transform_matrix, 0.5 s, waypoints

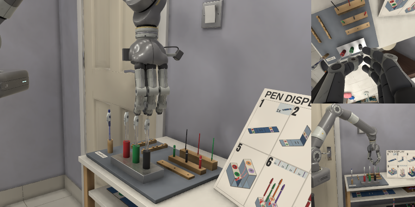R 633 -208 971, 4 -9 -99, 29 -95 10, 0, tips 0 -13 175, 30 6 177, 0 11 179, -30 8 177. Base. Camera 648 -931 1118, 1 98 -19, 100 0 3
matrix: 0.955 0.293 0.038 0.633 0.295 -0.951 -0.095 -0.208 0.008 0.102 -0.995 0.971; gripper: 0.000; thumb: 0.000 -0.013 0.175; index: 0.030 0.006 0.177; middle: 0.000 0.011 0.179; ring: -0.030 0.008 0.177
base: 0.000 0.000 0.000

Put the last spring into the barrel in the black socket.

matrix: 0.955 0.293 0.038 0.633 0.295 -0.951 -0.095 -0.208 0.009 0.102 -0.995 0.960; thumb: 0.000 -0.009 0.174; middle: 0.000 0.004 0.176
